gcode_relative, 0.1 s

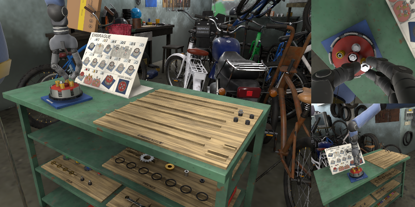R 749 126 120, 4 -3 -100, 50 -87 4, 9, tips 0 -16 176, 15 15 178, -15 16 178. Base. Camera -171 -511 403, 90 24 -37, 25 -97 0

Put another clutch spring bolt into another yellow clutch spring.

G91 G1 X0.5 Y0.1 Z-1.8 A0.0 B0.0 C0.0 S0.0
